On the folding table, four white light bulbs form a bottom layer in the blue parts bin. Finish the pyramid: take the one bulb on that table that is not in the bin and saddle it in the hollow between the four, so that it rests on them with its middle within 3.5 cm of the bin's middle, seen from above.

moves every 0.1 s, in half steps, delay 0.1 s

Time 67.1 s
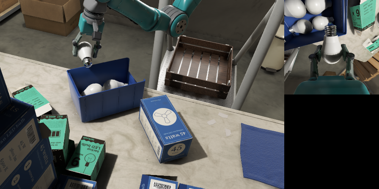C542 R461636447476597493410475465056

R573528458504492498500
R558554466507498489500
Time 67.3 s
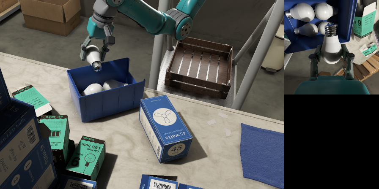C542 R469637442474596492414473457056

R539574478510500481500
R519570490508500479500
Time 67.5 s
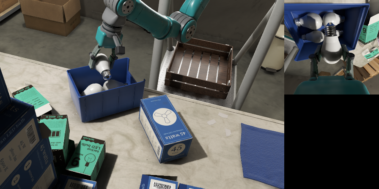C542 R476643438478597495413478455056

R508552497506500483500
R502526502503500490500
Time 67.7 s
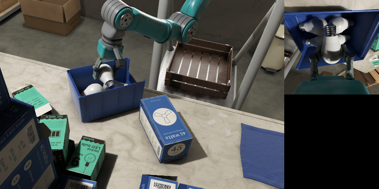C542 R478651437486599499412487455056

hold
R500498502
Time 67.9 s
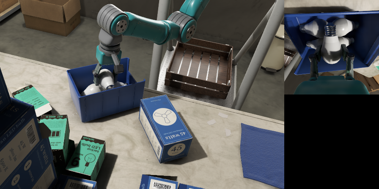C542 R478655437490599501411491454056

hold
R502498500
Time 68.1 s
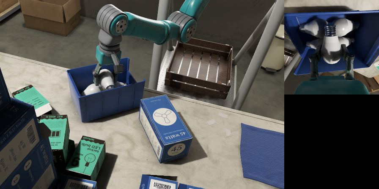C542 R478655437490599501411491455056

R500508498502500496500
R500518496505500490500
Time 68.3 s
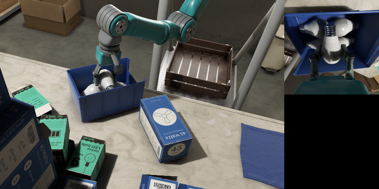C542 R478655436490599501411491455056

R500516498503500490500
R500510500501500494500
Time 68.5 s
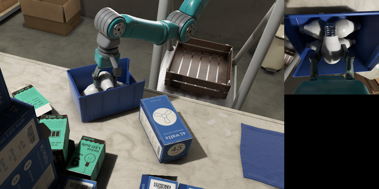C542 R478658436494600503411496454056

R500508500500500496500
R502506500502500496500
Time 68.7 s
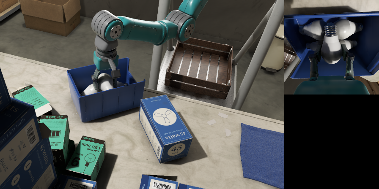C542 R478659436496600503411498454056

hold
hold
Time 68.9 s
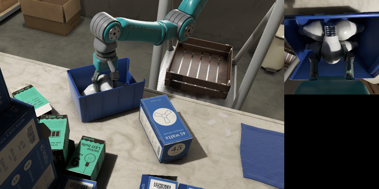C542 R478660436497600504411499454056

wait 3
R500500502
hold
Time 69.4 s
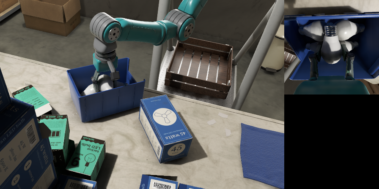C542 R478660436498600504411500454056

hold
hold
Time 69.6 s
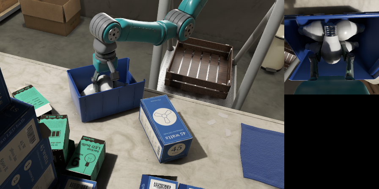C542 R478661436498600504411500454056

R502496502500500500520
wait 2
R502498500
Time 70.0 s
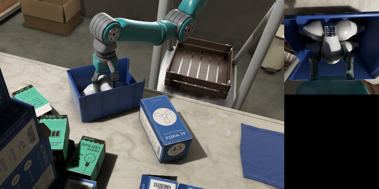C542 R478661436498600504411500454056

hold
hold
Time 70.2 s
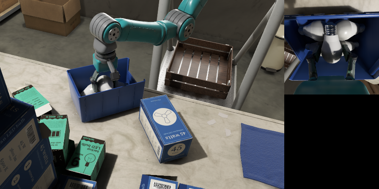C542 R478661436498600504411500454073

hold
hold
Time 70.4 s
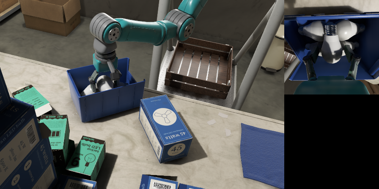C542 R478661436498600504411500454076

R500488502498500504520
R500474502495500508500
R500456500492500513500
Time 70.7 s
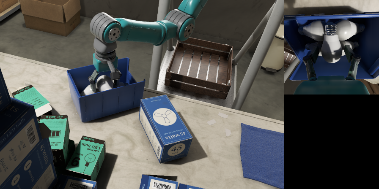C542 R478660436497600504411499454076

R500438500490500519500
R500428500489498523500
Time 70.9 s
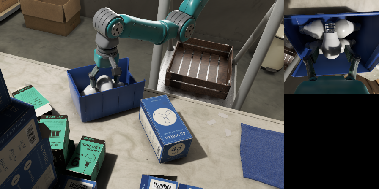C542 R478657436494600502411495454076

R498424500489498523500
R498430502490500519500
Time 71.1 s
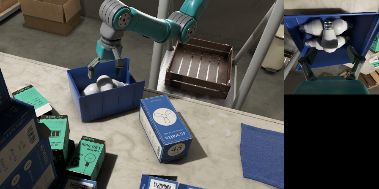C542 R478648435483599497412484454096

R500446502492500515500
R502466500497500510500
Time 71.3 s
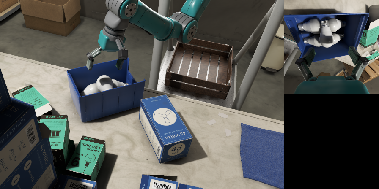C542 R477640435476597492414475455096

R502484500
hold
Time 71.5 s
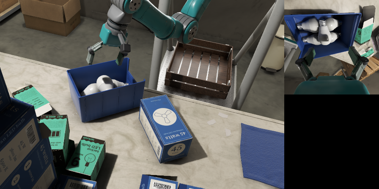C542 R477636435472596491415471456096

hold
hold
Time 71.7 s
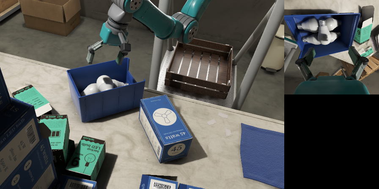C542 R477636435472596491415471456096

hold
hold
